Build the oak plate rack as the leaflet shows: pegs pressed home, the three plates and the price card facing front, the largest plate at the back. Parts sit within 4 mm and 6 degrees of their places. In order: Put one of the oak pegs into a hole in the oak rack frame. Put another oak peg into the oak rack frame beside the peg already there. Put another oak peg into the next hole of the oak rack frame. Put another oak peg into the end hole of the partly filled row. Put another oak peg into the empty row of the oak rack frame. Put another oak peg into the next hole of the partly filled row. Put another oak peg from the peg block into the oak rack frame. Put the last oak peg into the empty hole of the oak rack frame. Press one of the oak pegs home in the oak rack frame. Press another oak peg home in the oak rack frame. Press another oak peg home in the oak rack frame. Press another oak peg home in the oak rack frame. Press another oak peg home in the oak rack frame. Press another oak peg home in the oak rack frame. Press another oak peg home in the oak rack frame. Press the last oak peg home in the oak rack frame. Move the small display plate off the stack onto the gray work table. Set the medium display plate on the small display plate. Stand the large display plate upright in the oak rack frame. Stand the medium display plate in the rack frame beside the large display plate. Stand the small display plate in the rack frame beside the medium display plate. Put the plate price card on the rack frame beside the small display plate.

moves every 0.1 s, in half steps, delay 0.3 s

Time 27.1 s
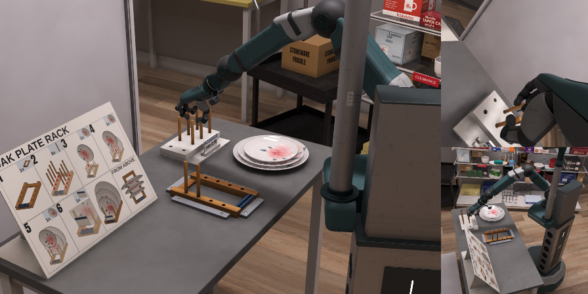C527 R483704699499598518411491545011t518528607i518566608m507544574e570610634

hold
hold
hold
R500512500t500505500i500495500
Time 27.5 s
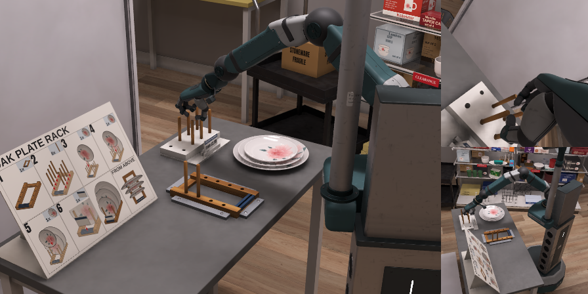C527 R482708708500598519412491547011t518528607i518566608m507544574e568614638

R500526500
R500528500i501495500
R500520500i501495500
R501510498i501495500
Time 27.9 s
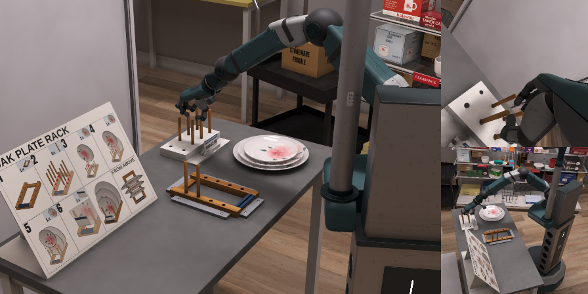C527 R482710708500598520412491547008t518530607i518564608m507544574e567615638

R500506500t500501500i500495500
Rt500503500i500495500
R500502500t500500499i500499499
R501500498t500501498i500498498
